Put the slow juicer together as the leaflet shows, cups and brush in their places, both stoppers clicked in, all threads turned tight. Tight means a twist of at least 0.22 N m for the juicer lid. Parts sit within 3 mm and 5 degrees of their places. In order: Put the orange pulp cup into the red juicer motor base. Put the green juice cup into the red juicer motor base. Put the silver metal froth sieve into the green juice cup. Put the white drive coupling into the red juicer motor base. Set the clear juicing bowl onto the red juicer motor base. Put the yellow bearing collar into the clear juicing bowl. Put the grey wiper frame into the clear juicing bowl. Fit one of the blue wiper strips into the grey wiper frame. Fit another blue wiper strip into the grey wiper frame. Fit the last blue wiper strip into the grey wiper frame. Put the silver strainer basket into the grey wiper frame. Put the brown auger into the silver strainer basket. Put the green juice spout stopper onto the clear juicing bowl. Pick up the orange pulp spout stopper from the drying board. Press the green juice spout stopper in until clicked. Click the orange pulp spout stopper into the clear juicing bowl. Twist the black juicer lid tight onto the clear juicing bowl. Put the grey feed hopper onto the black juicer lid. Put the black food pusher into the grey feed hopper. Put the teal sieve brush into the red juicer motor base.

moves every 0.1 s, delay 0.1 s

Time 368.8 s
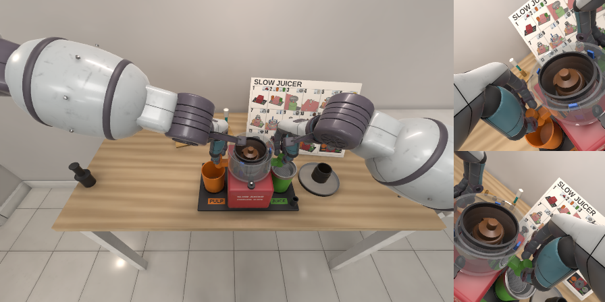C548 R544616351500600500483500598012t522541653i534576655m509569654e648587271 L492616350500600498483499401013t521459653i534424654m509428654e379521314 E500548

L500500500t500498499
Ri500498499m500501500
Rt500501500i500498500 Lt500497499m500502499
Rt500501500i500499500m500499500 Lt500493498i499503499m500504498
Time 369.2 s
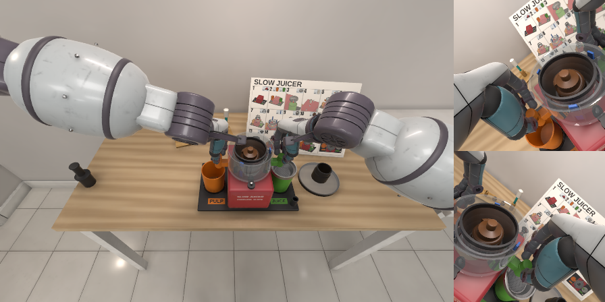C548 R544616351500600500483500598013t522540653i534576655m509570654e648587271 L492616350500600499483499401013t521460653i534424654m509428655e379521314 E500548

Rt501500500i500501500m500499500 Lt501488497i499505499m500506497
Rt500499500i500502500m500500499 Lt501488497
Rt500498500i500502500m500501500
Rt500498500i500502500m500502500 Lt500492498i499504499m499505498
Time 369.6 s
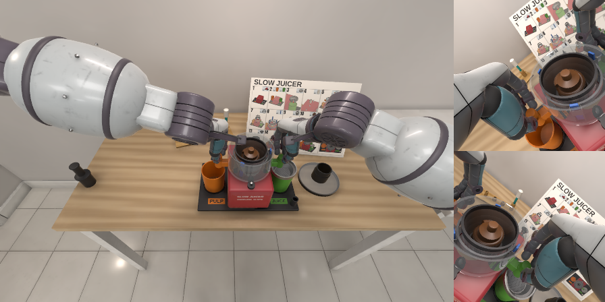C548 R544616351500600500483500598013t522540653i534576655m509570654e648587272 L492616351500600499483499401011t521458653i534424655m509429654e379521314 E500548

Rt500496500i500504500m500504500
Rt500493500i500506500m500511500
R500500500t500493500i500506500m500512501
Rt500496500
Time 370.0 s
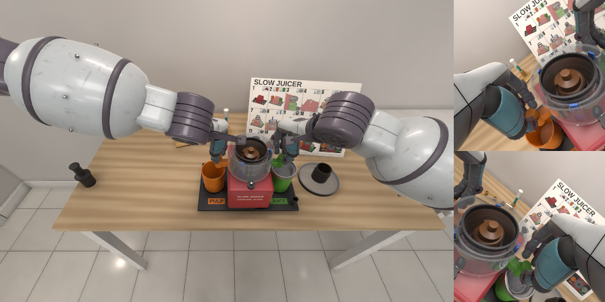C548 R544616351500600500483500598022t522535653i534581655m509575653e648587272 L492616351500600499483499401012t521458653i534424655m508429654e379521314 E500548

hold
hold
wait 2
L500499500
R500502500 L500496500
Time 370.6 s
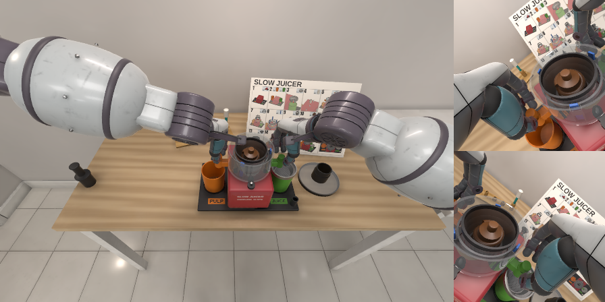C548 R544616351500600500483500598033t521531653i534585655m509584654e648587272 L492616351500600499483499401012t521458653i534424655m508429654e379521314 E500548

R500504500 L500492500
L500489500
L500488500
L500488500
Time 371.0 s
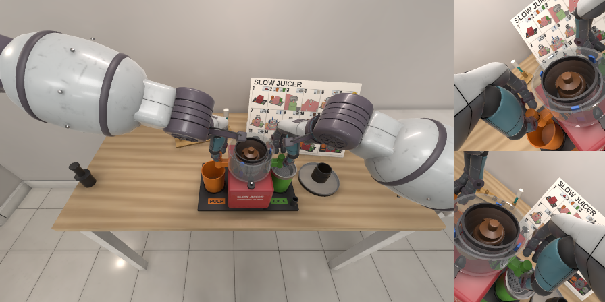C548 R544617351500600500483500598033t521531653i534585655m509584654e648587271 L492613351500600499483499401012t521458653i534424655m508429654e379519313 E500548

L500489500e501491498
Re502497500 L500493500
hold
hold
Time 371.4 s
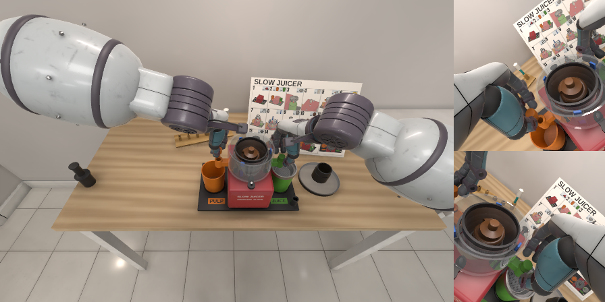C548 R544616351500600500483500598033t521531653i534585655m509584654e648587271 L492608350500600499483499401012t521458653i534424655m508429654e378516312 E500548

R500502499
hold
hold
L500503499501500500500
